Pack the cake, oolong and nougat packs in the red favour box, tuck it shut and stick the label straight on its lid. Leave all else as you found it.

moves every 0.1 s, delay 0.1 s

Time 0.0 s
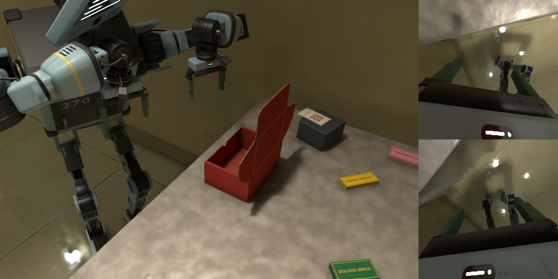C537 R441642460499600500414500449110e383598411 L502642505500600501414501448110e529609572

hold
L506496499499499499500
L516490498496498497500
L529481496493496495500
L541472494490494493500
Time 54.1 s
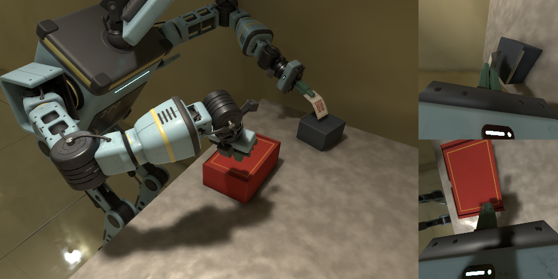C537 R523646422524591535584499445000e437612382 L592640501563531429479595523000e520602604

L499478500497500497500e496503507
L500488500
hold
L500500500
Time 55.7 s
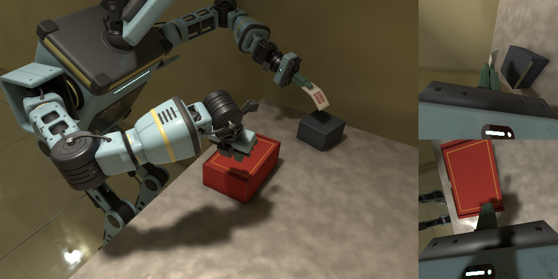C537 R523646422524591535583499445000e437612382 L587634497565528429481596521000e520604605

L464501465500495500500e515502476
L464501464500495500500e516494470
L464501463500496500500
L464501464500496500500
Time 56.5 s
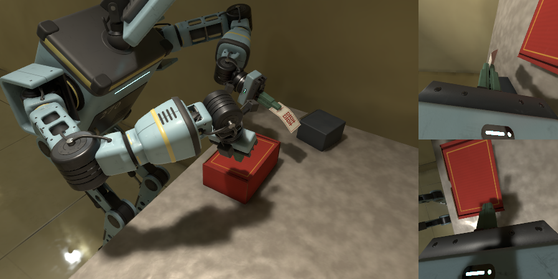C537 R523646422524591535583499445000e437612382 L555635466574527439479596517000e532602575

L464500464500495500500
L464502464500495500500e497498439
L465504466500496500500e492499441
R501500501 L468507470500496500500e490501448
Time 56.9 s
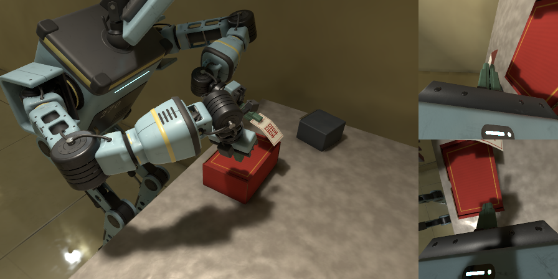C537 R523646422524591535583499445000e437611382 L539635450578527444477596515000e533600548

R506502508 L478516484
R511504516 L487522498
R516507522 L490523507e499507492
R518507524 L488519508e497502492
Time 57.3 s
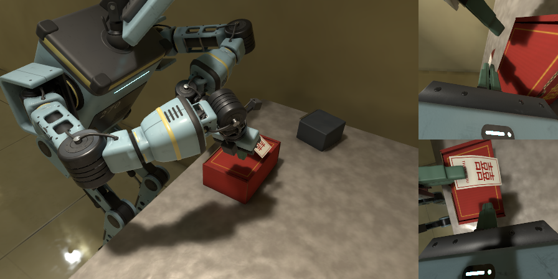C537 R526647426524591535584499445000e440612384 L530643445580528447476596515000e530603533

R517507525 L489516507
R517508524 L491516506
R516511521 L494515504501500500500
R513512518 L495513503
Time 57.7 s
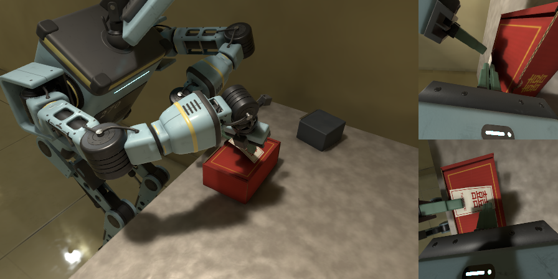C537 R534651437524591535584499445000e448613391 L525650448580528446477596515000e529606531

R509513514 L496512502
R506513509 L498510502
R503514505e503504503 L499506501
R501513501e499503499
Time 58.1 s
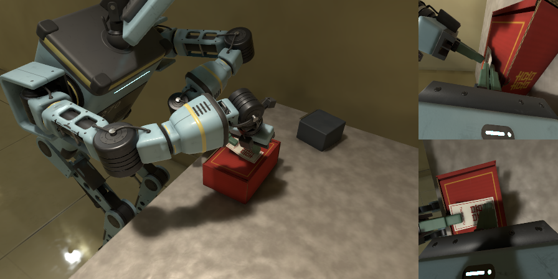C537 R538656442524591534584499445000e453616396 L524654449580528447477596515000e529609529

R500508500 L500500500
R499505499 L500499500500500500513
R499499500 L500498500
R497493502 L500498500
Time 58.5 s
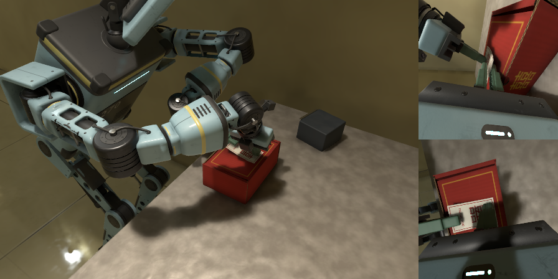C537 R538658442525590535583498445000e453616396 L524654449580528447477596515013e529609529

R489493507 L500498500
R483499511 L499498501
R488507507 L492497505
R496511502 L487495511e499496499
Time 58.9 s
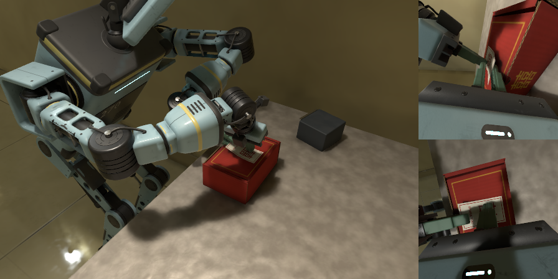C537 R533657445525591534583498445000e451616394 L524654449580528447477596515013e529609529

R499508500 L491494518e501493506
R500504501 L502493525e505492519
R499497501e500496501 L520492532e511491539
R496490503e499491500 L534491536500500500516e511488556
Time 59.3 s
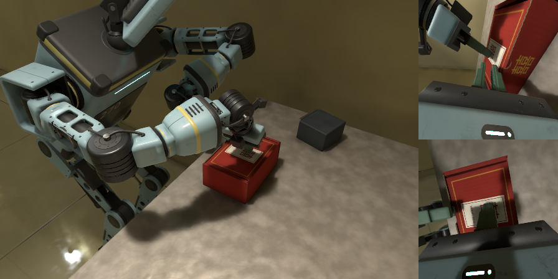C537 R532658445525591535583498445000e450616393 L524650460580528447477596515013e532606538

R490490508 L541489536e507487565
R483499510 L542488534500500500530e501490564
R488509507 L542485531e496490563
R496515502 L541486528500500500517e492493557
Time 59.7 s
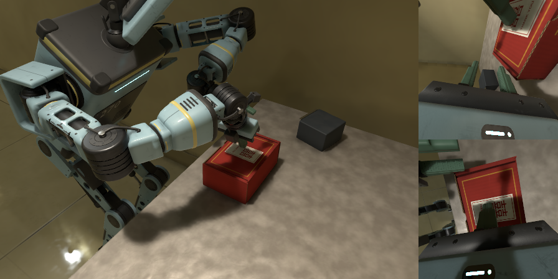C537 R528656449525591534583498445000e448614391 L540646474580528447477596515049e534601559

R500510500 L533488522
R500504500 L523492516
R499496501 L513496508
R497488502
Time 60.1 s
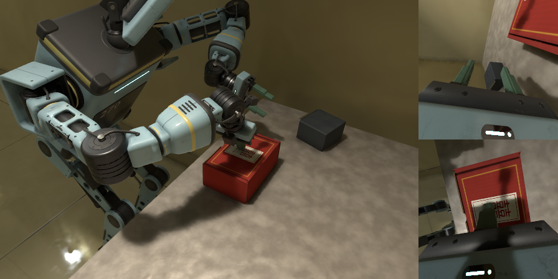C537 R527658449525591535583498445000e448616390 L553641482580527447477596515060e531600579

R490487507
R483496510
R488510507
R496518503
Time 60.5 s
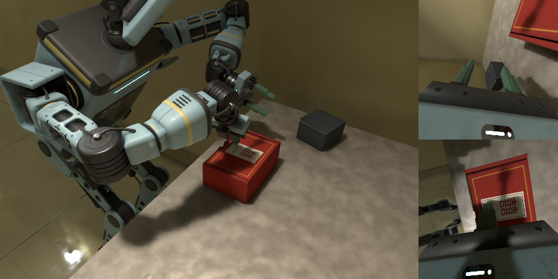C537 R523655452525591534583498445000e447614389 L553641482580527447477596515060e531600580

R500514500
R500504500
R500496500e501494501
R499485498500500501514e499487500
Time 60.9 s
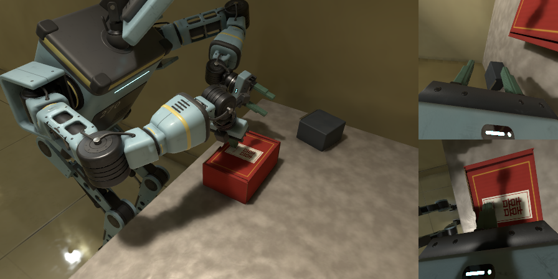C537 R522658453525590535583498445000e446617389 L553641482580527447477596515060e531600580

R495473490
R490468481500500500527
R486467473
R483467469500500500524
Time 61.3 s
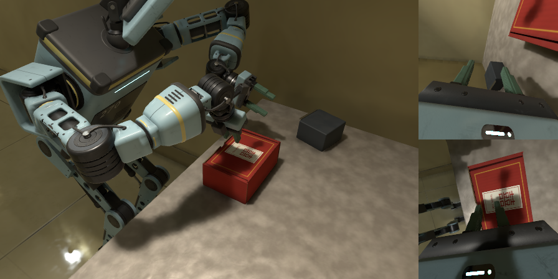C537 R519647447525591535583498445033e443611387 L553641482580527447477596515060e531600580

R482467468
R483469470500500500513
R487476477e485488491
R492484484
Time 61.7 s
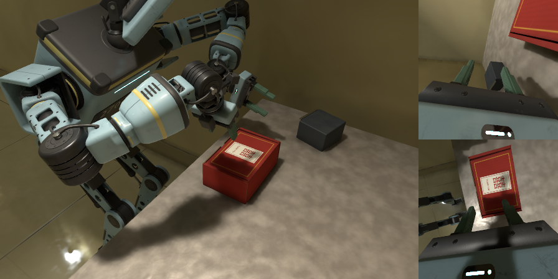C537 R512633434525590535583498445060e434607380 L553641482580527447477596515060e531600580

R496492492
hold
hold
hold
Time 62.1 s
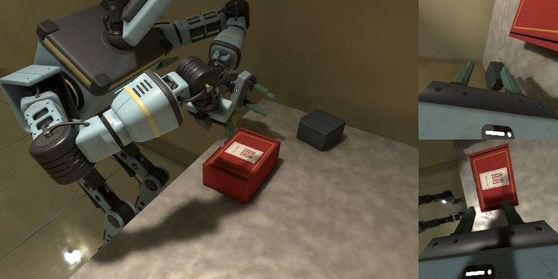C537 R510630431525590535583498445060e431604379 L553641482580527447477596515060e531600580

hold
hold
hold
hold
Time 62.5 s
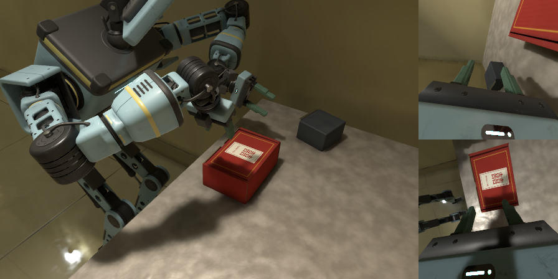C537 R510630431525590535583498445060e431604379 L553641482580527447477596515060e531600580

hold
hold
hold
hold
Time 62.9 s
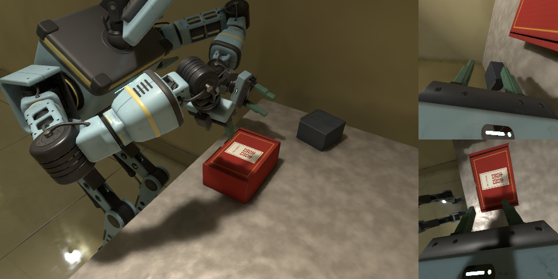C537 R510630431525591535583498445060e431604379 L553641482580527447477596515060e531600580

done
